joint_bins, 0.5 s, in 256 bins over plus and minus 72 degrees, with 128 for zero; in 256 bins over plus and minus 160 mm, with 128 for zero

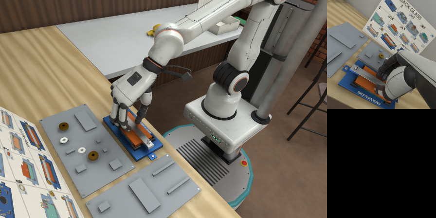R joints 10 -13 130 2 33 -24, 528 -42 58, -1 -1 -100, 100 -2 -1, 23, tips 21 44 176, 34 88 178, 9 89 178, -15 60 79, -31 59 72. Torso joints 323. Base. Camera 837 396 616, -53 -52 -67, -77 63 12

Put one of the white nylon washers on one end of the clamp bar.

128 125 122 123 139 128 51 128 127 128 128 129 128 128 129 128 128 125 138 128 126 136 128 128 128 128
